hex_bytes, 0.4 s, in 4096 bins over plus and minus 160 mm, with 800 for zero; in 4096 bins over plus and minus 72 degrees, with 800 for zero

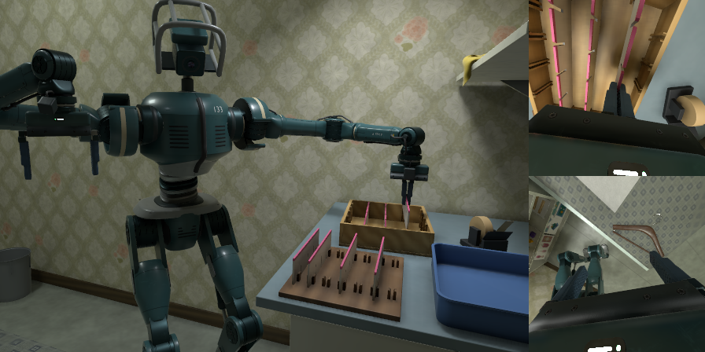R -413 131 748, 0 100 0, -86 0 -52, 110. L 465 281 1157, 0 100 0, 95 0 -31, 3. Base. Camera 1180, 0 18 98, 100 -2 0

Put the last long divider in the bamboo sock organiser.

8008008008008008000008068049B4800800800FFF800800800
